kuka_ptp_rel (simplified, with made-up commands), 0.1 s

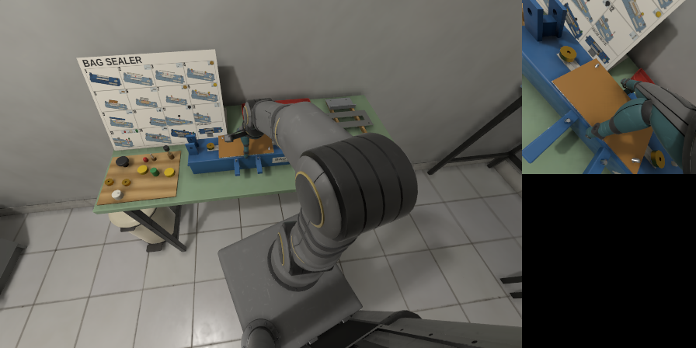R joints 19 -8 13 131 8 30 0, 413 -8 860, -15 11 -98, 97 -16 -16, 81, tips 19 15 108, 22 121 81, 3 114 89. Torso joints 415. Base. Head -25 57. Camera 3 129 1374, 49 -23 -84, -42 -91 0

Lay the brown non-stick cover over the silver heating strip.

PTP_REL {A1 0.02, A2 0.11, A3 0.03, A4 -0.08, A5 -0.05, A6 -0.04, A7 0.05}
SET_thumb({thumb_x -1.0, thumb_y -5.4, thumb_z -1.1})
SET_index({index_x -1.0, index_y -1.3, index_z 1.1})
SET_middle({middle_x 0.0, middle_y -1.0, middle_z 1.0})
